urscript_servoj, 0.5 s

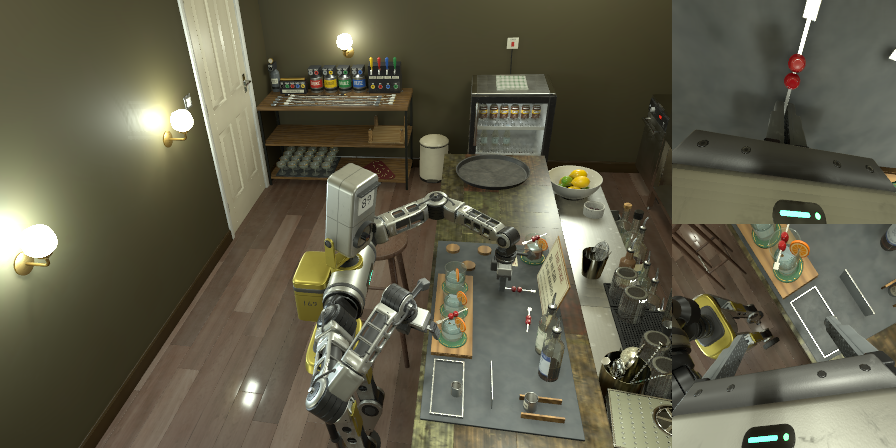R joints 129 83 -81 127 134 -94 -11, 275 -233 222, 18 47 -87, 93 -36 0, 110. L joints 102 35 -104 75 102 -86 34, 539 212 22, 0 0 -100, -7 -100 0, 3. Torso joints 479. Base. Camera 361 -1300 1249, -22 82 -54, 98 20 -8
servoj([2.2469, 1.4466, -1.4107, 2.2135, 2.3310, -1.6321, -0.1963]) # right
rq_move(0) # right
servoj([1.7834, 0.6036, -1.8164, 1.3012, 1.7740, -1.5018, 0.5984]) # left
rq_move(248) # left
set_torso([0.479])
set_base([0.000, 0.000, 0.0000])

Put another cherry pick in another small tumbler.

servoj([2.2445, 1.4485, -1.4124, 2.2178, 2.3283, -1.6282, -0.1970]) # right
servoj([1.8919, 0.6339, -1.7945, 1.3704, 1.8301, -1.5952, 0.6621]) # left
rq_move(246) # left
set_torso([0.481])
set_base([0.000, 0.000, 0.0003])
